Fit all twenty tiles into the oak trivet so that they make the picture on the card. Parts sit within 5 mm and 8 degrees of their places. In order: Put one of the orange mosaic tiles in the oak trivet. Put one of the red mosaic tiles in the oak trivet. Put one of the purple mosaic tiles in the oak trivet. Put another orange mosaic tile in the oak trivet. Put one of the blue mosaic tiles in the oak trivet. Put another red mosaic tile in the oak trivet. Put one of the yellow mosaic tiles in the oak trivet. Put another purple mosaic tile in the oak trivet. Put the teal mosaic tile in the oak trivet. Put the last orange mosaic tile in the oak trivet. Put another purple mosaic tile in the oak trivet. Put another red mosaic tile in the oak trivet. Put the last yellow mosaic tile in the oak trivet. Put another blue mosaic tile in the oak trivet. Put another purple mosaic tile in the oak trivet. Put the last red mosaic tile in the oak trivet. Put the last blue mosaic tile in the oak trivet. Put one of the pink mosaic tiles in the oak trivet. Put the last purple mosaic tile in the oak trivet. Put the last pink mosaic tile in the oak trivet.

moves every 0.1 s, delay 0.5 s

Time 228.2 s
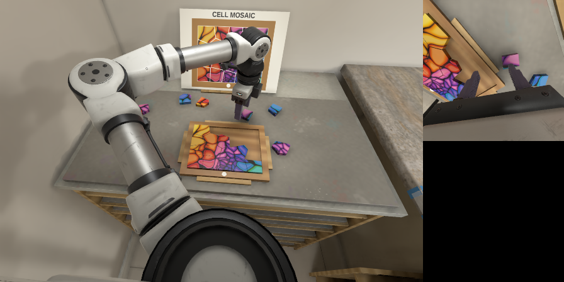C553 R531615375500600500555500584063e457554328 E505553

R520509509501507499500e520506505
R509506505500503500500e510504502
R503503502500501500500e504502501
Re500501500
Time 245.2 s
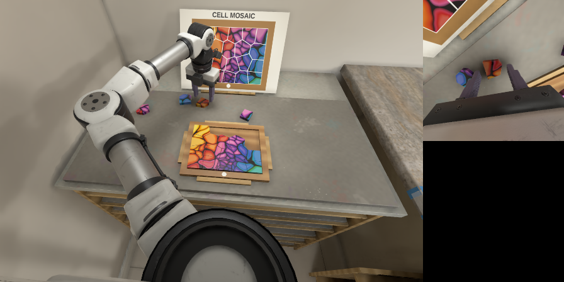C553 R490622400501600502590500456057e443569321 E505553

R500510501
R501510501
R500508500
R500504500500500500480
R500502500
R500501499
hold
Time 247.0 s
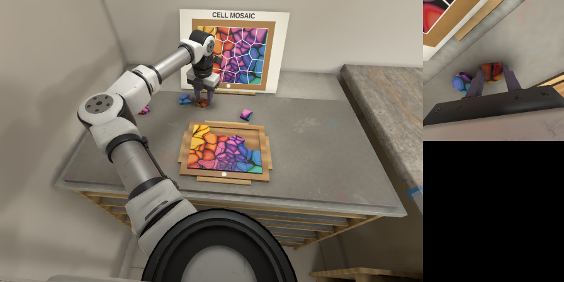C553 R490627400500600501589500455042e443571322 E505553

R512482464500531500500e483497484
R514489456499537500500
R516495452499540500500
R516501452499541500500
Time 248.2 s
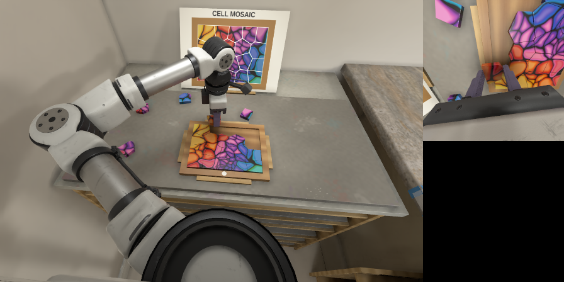C553 R502617363500600502504502400042e430567309 E505553

hold
hold
hold
hold
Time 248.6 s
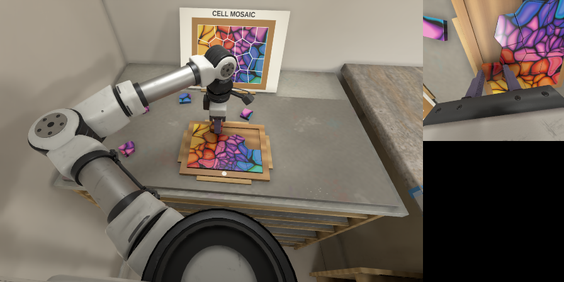C553 R503620360501600501493501400042e429569307 E505553

R500502500500501501500
R500503501
R500504501
R500504500
R499504499
R499504498
R499503498
R500503499
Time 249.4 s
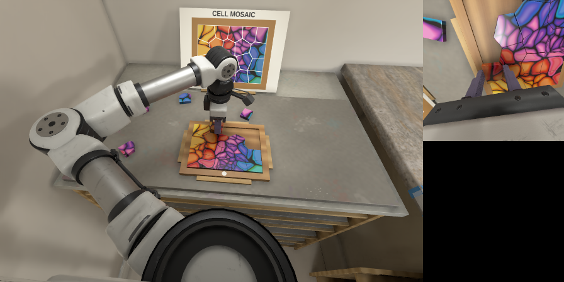C553 R503620360500600501492500400042e429569308 E505553

hold
R500501500500500500510
R500500500500500500503
hold
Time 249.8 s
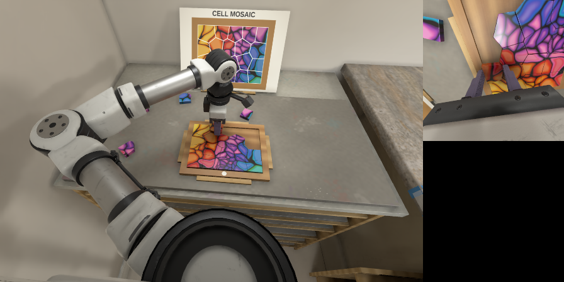C553 R503622359500600501492501400042e429570308 E505553

hold
hold
hold
hold
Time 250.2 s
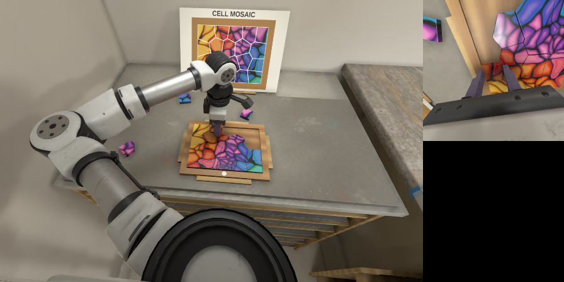C553 R503623359500600501492501400042e429571307 E505553

hold
R500495500
R499489501500500500521
R496483506500499500500
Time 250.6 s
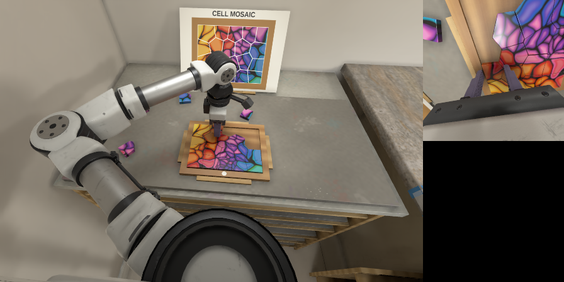C553 R503623359500600501492501400045e429571307 E505553

R491481513500498500500
R483486524500497500500
R476491533500495500500
R471496539500494500500
R468499543500494500500
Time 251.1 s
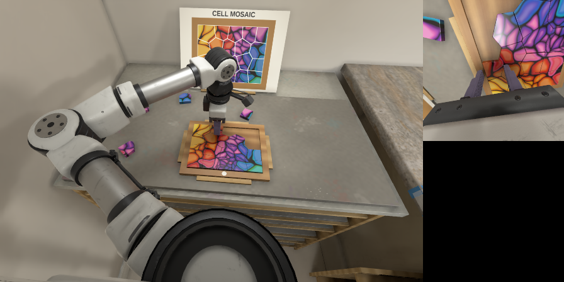C553 R502619360500600501493501400045e429568307 E505553

R467500544501494500500
R468502544501493500500
R468508543501493500500
R470513541501494500500
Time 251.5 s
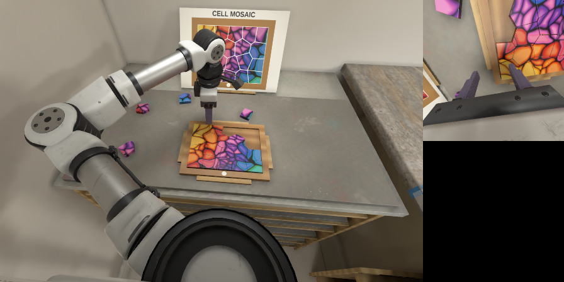C553 R493614373500600500500500400066e430566309 E505553

R475514535501495501500
R481513526500496501500
R489510516
R494506508
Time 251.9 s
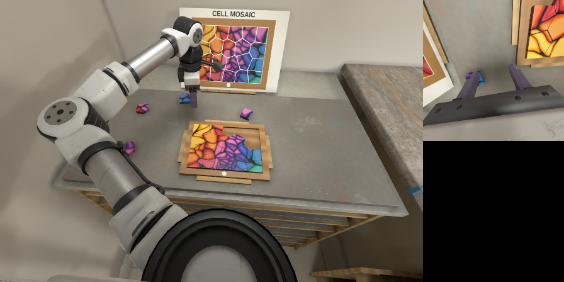C553 R481614390501600500508500400066e433566312 E505553

R498503503
hold
hold
hold
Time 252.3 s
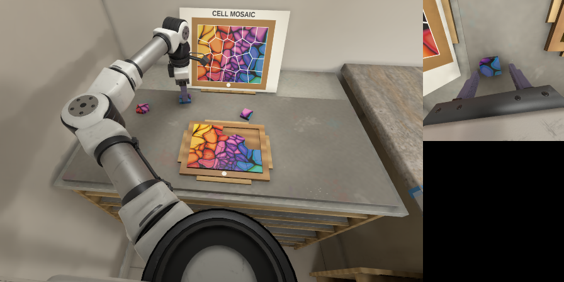C553 R471620403500600500515500401066e439568318 E505553

hold
hold
hold
R500503500
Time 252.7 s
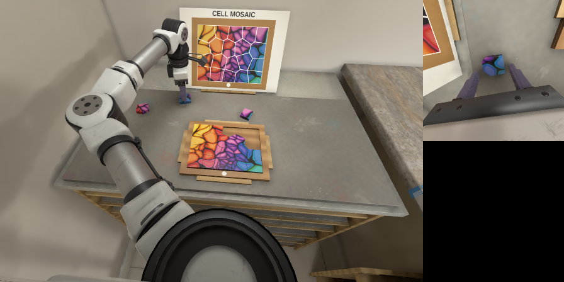C553 R470621405500600501515501401066e440569319 E505553

R500507500
R500510500
R499510500
R499508500
R500504500501500500481
hold
R501500500
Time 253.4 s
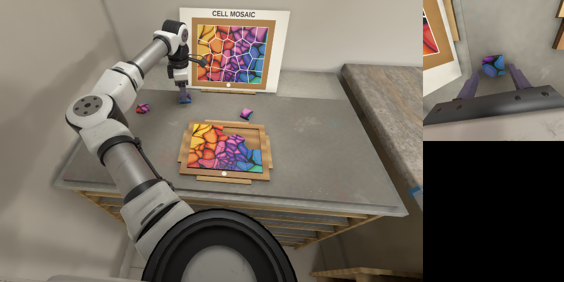C553 R470622405500600501515501401066e440569319 E505553

hold
hold
hold
hold
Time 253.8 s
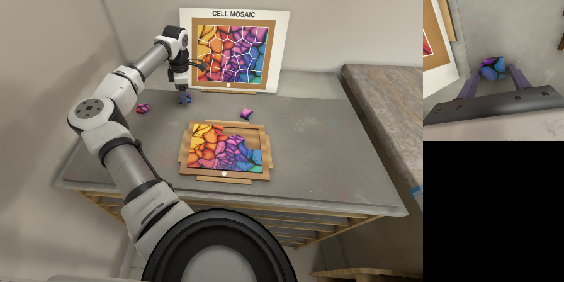C553 R470626405500600501515501401066e440571319 E505553

R500500500500500500495
hold
hold
R500495500
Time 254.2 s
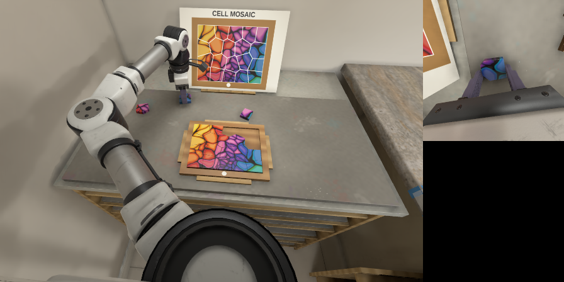C553 R470626405500600502515502401050e439571319 E505553

R501489499500499500500
R506483495500496500500
R513481488499492500500
R522480478499486500500e493493493
R531482470500481500500e490495490
R538488463500477499500e490496490
R542494460499474499500e493499493
R543498459499473499500
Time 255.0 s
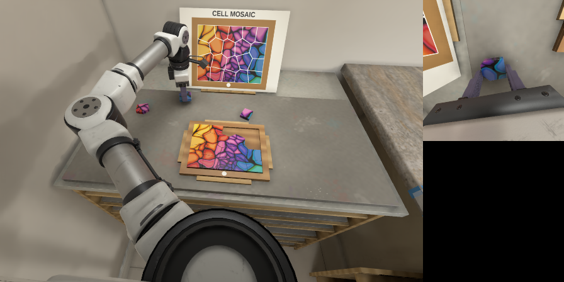C553 R471622404500600502518502402050e439569318 E505553

R543500458499474500500
R543501458499474500500
R543501459499473499500
R544501459500473499500
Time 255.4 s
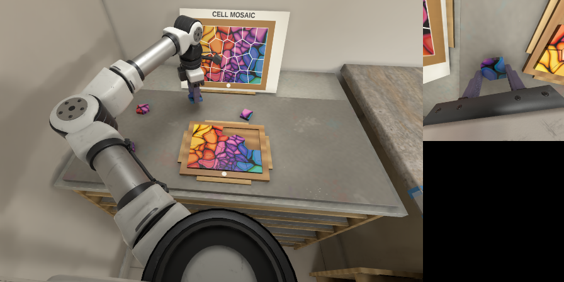C553 R484615392500600502543502410050e435567315 E505553

R544501458500473500500
R542504459499474500500
R540508462499476499500
R533511469499480499500
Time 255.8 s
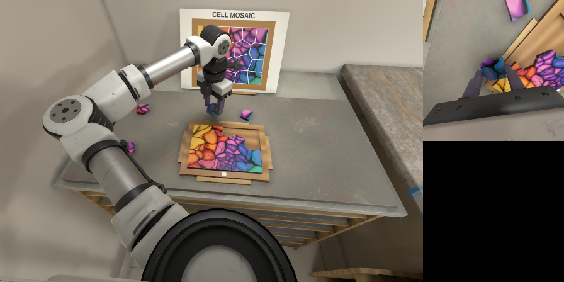C553 R502615374500600501574501433050e435566314 E505553

R525511476500484499500e512503510
R515508485500490500500e507506507
R507506493500495500500e505503504
R503503497e503501502
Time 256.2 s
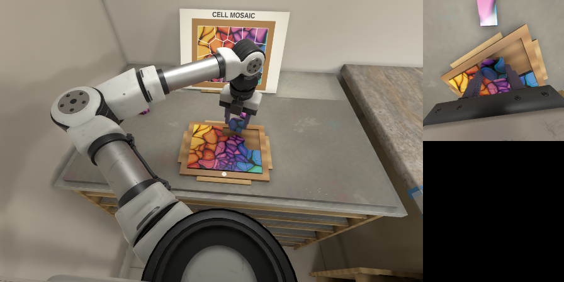C553 R521616356500600501595501468050e439563317 E505553

R501501499
hold
hold
hold
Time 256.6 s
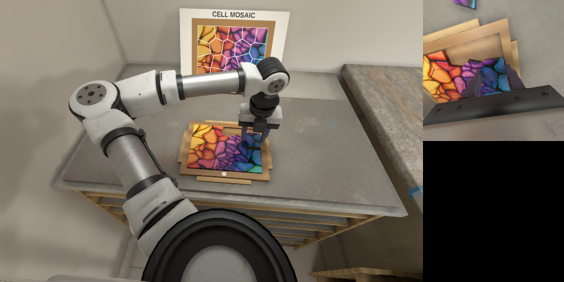C553 R532620345500600501600500492050e444564322 E505553

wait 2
R500501500
R499502500
R499503500
R500504500
R499505500
R498504500
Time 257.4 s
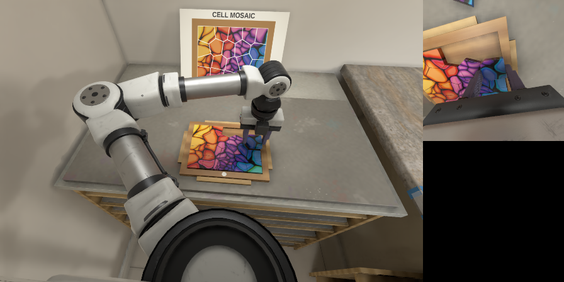C553 R532621344500600501600500493050e444565322 E505553

R498503500
R499503499
hold
R500501500500500500510
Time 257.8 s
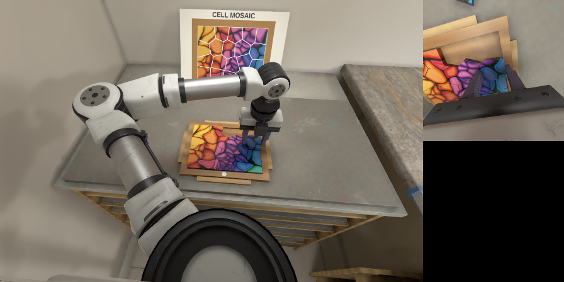C553 R532622344500600501600500493050e444565322 E505553

R500501500500500500503
hold
R500500500
hold
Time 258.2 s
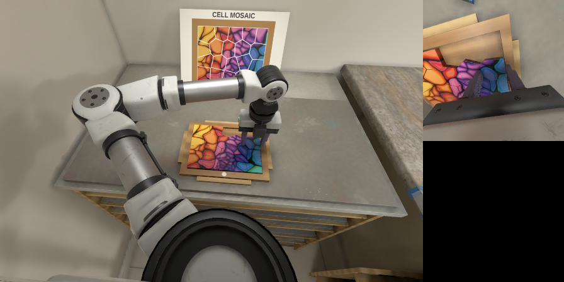C553 R532624344500600501600500493050e443566322 E505553

hold
hold
hold
R500495500
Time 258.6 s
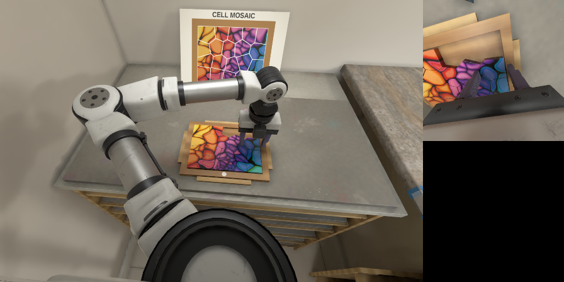C553 R532624344500600501600500493060e443566322 E505553

R499489501500500500509
R492483504
R482481508500499500500
R468485513499498500500
R456491519500498500500
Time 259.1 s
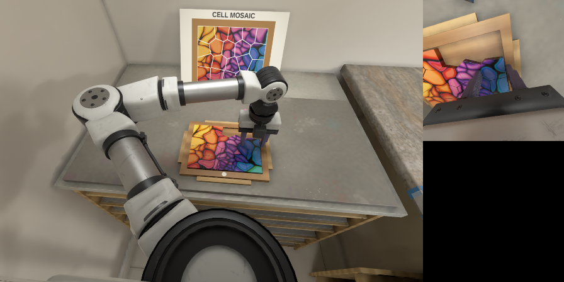C553 R532624344500600501600500493053e443566322 E505553

R446496524500497500500
R441499525500497500500
R440500526500497500500e476507471
R440500526500497501500e481506475
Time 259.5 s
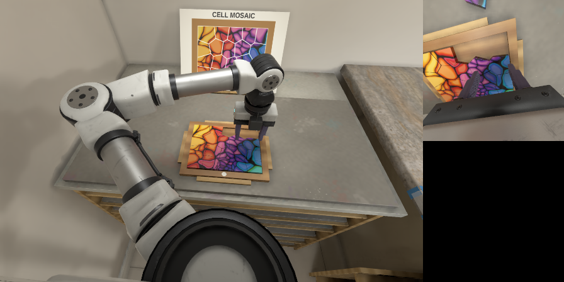C553 R524616348500600500600500494062e438563317 E505553

R440500526500497501500e484504477
R440500526500497500500e487503480
R440500526500497500500e492503487
R440500526500497501500
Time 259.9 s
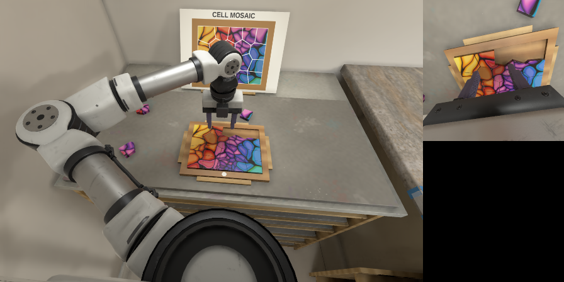C553 R499615358501600500600499498062e427564304 E505553

R441501526501497501500
R441501527501497501500
R442507526500497500500
R445513525500497500500
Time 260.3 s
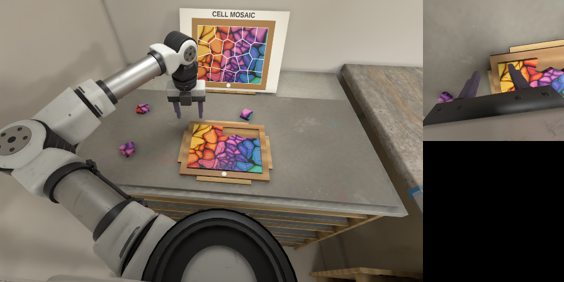C553 R476615368501600500600499502062e422565297 E505553

R455515521501497501500
R466512516
R480508510
R490506505
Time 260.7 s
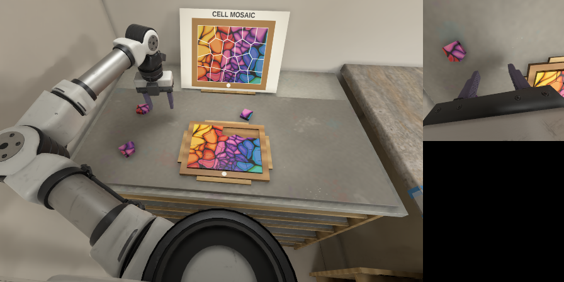C553 R447616381501600500600499507062e420566295 E505553

R497503502
hold
R500500500500499500500
R500500500
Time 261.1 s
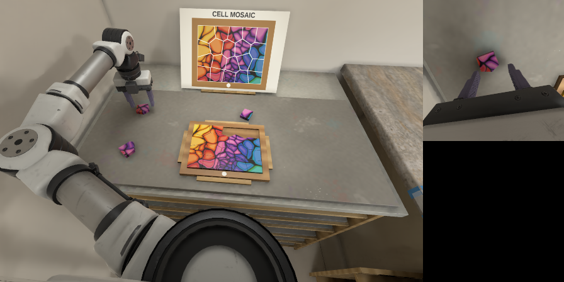C553 R432620387500600500600500510062e422568297 E505553

hold
hold
hold
R500504500
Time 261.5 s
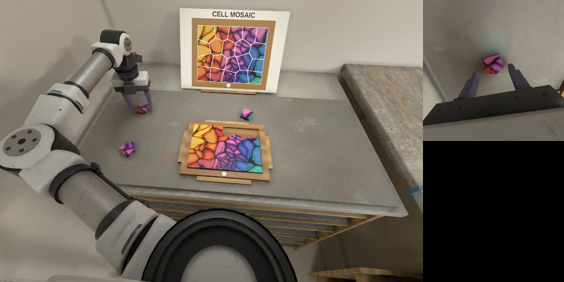C553 R430621388500600501600500510062e422569298 E505553

R501508500
R501510500
R500510499
R500507499
R500504500500500500481
hold
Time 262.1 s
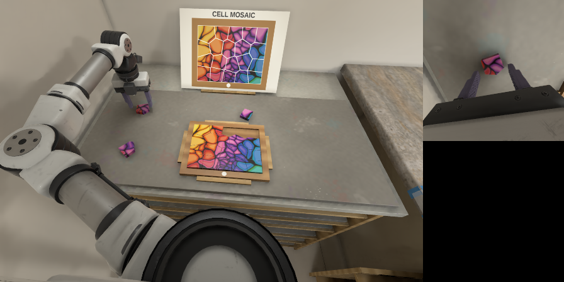C553 R430623388500600501599500510062e422569298 E505553

R500500501
hold
hold
hold
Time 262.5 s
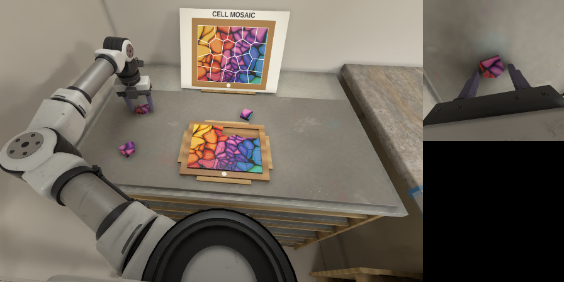C553 R430626388500600501599500511062e422571297 E505553

R500495500500500500494
R502489500
R508483497500501500500
R517481494500502500500
R530480489500503500500
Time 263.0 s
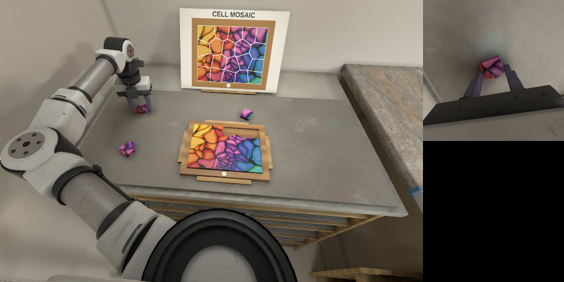C553 R430626388500600501599500510047e422571298 E505553

R542482484500504500500
R551488481500505500500e498497496
R555495480499506499500
R557499479499506499500
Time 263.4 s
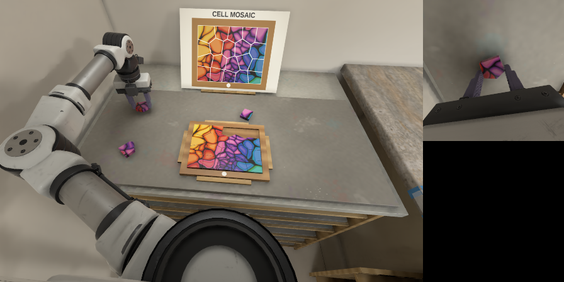C553 R432622388500600501600500510047e422569297 E505553

R557500479500506500500
R558500479500506500500
R558500479499506499500
R557500479499506499500
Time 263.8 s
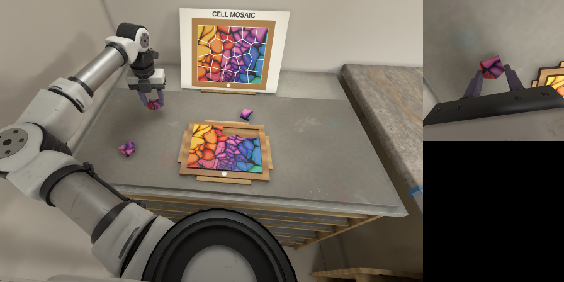C553 R449615382499600502600501504047e421566295 E505553

R556501479500506499500e513501519
R556504480500506500500e515505522
R553508481500505500500e517504523
R544511484499504500500
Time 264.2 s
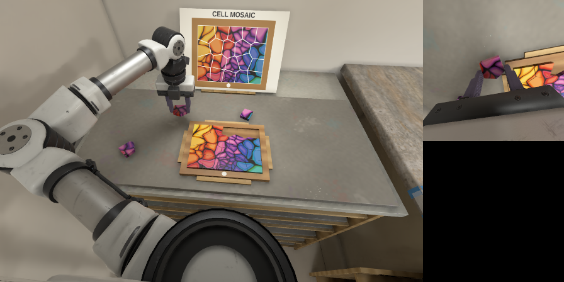C553 R474614372499600501600501495047e422565298 E505553

R532511488499503499500
R520508493500502499500
R510505496
R503503498500501500500
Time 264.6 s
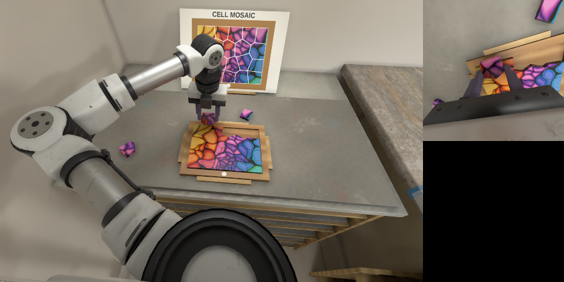C553 R498616363500600501599500486047e428565306 E505553

hold
hold
R500500501
hold
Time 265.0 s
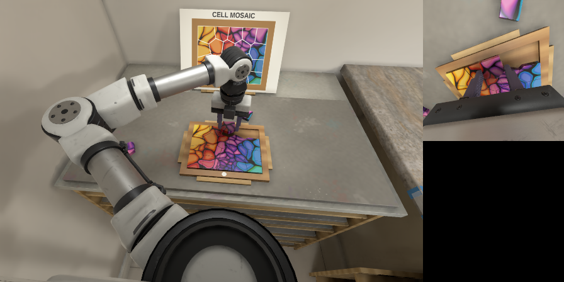C553 R513620358500600500598500481047e434567313 E505553

hold
hold
R500501500
R500502500
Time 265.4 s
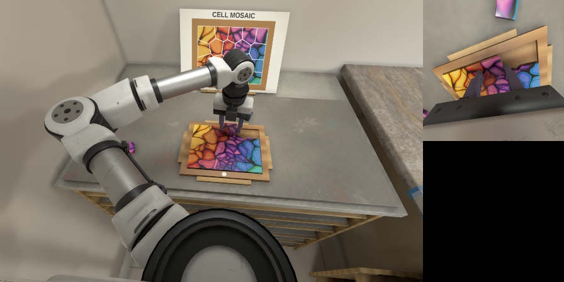C553 R514621357500600500598500481047e434567313 E505553

R500504500
R500505500
R499504499
R498503497
R498503498
hold
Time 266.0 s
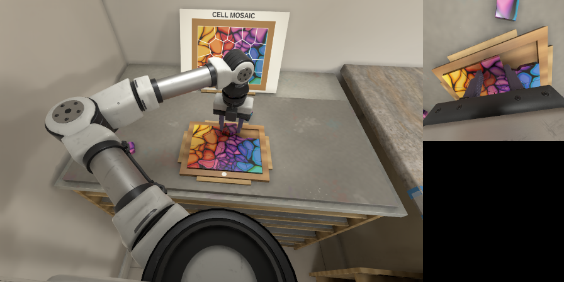C553 R514621358500600500598500481047e434568314 E505553

R499502500
R500501500500499500510
R500501500500499500503
R500500500500500500500
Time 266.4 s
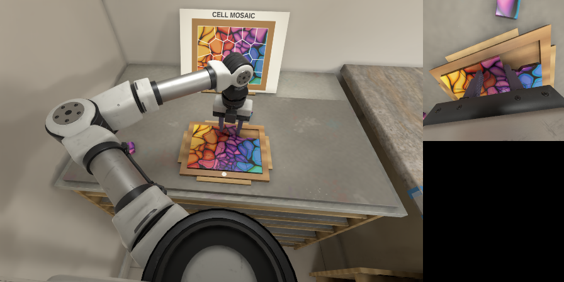C553 R513623357500600500598500481047e434568313 E505553

hold
hold
hold
hold
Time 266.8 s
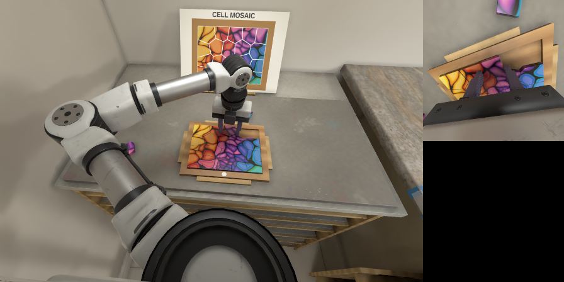C553 R513624357500600500598500481047e434569313 E505553

hold
hold
hold
R500500500500500500503
hold
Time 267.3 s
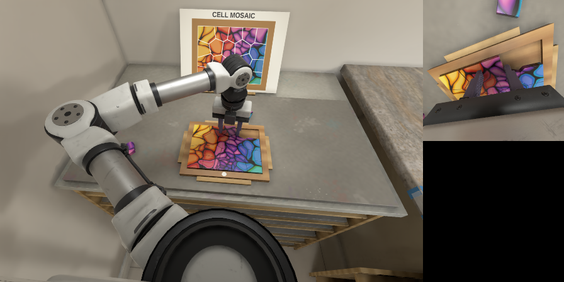C553 R513624357500600500598500481050e434569313 E505553

hold
hold
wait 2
R500495500
R499489500500500500511
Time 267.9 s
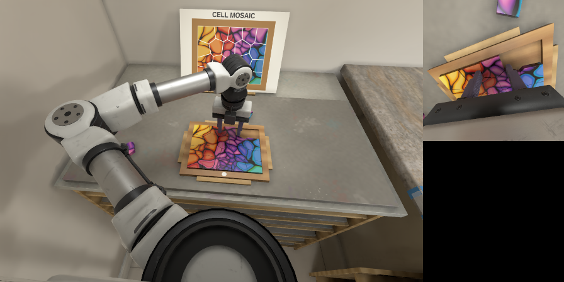C553 R513624357500600500598500481053e434569313 E505553

R492483499500499500500
R483481497500497500500
R469485494500494500500
R456491492500493500500
R447496492500491500500e471504459
R443499491500490500500
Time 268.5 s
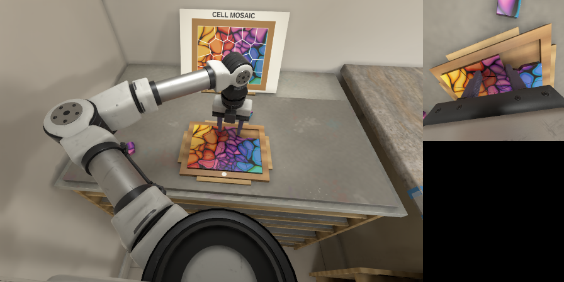C553 R513621357500600500598500481053e433566312 E505553

R441500490500490500500
R441500490499490500500
R441500491499490500500
R441501491500490501500
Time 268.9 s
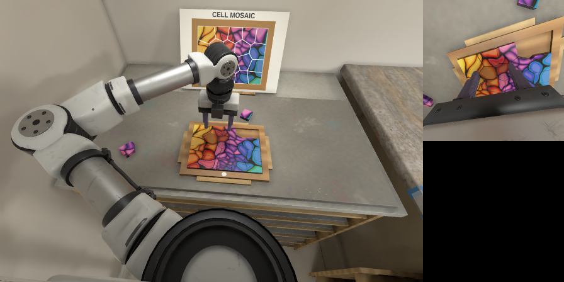C553 R500615355500600501599500488064e426564303 E505553

R441501490500490501500
R441501490500491500500e492505462
R443507491500491500500e494509466
R446513491500491501500e496510471
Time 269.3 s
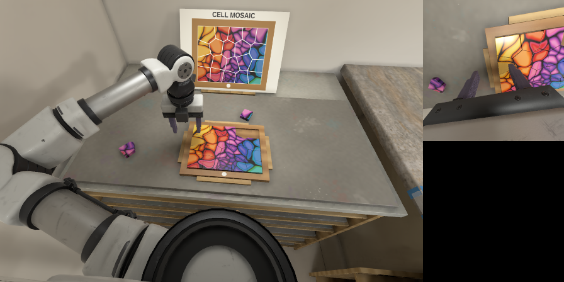C553 R475615351501600501600499504064e415566283 E505553

R455514493500492501500
R466511495500494501500
R480509497
R491506498500498500500
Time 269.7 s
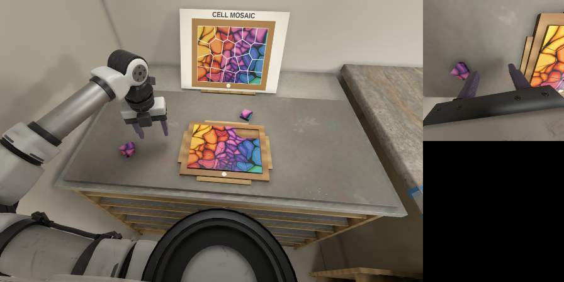C553 R449615346501600501598499518064e410568265 E505553

R496503499
hold
hold
hold
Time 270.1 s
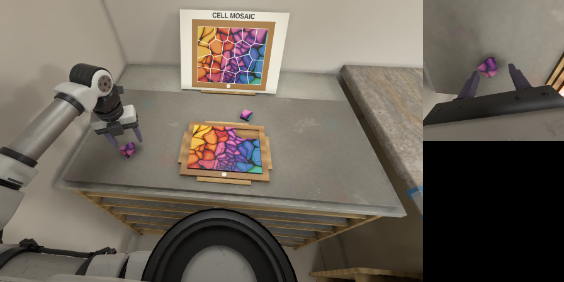C553 R429621343500600501596500529064e409572255 E505553

hold
hold
hold
R500503500
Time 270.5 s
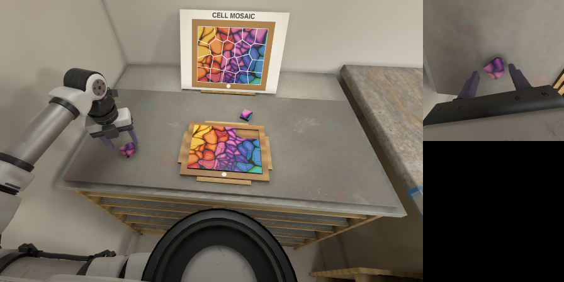C553 R427623343500600501595500531064e409573254 E505553

R500507500
R500510500
R501510499
R501507499
R500504500500500500481
hold
R500500501
